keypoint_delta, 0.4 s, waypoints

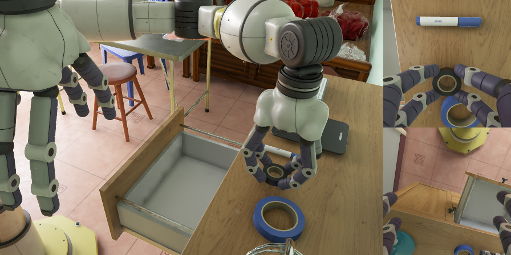R -211 350 397, 0 100 0, 16 0 99, 202, tips 30 -117 235, 29 116 235, -29 116 235, -29 -116 235. L 218 551 538, 0 100 0, 89 0 -45, 28, tips 30 26 234, 29 -28 234, -29 -27 234, -29 27 234. Camera 1403, 1 61 79, 100 -1 0

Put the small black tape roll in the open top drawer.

R500500500 L348489527486499507512499494t499492497i500511497m500511496r500489496
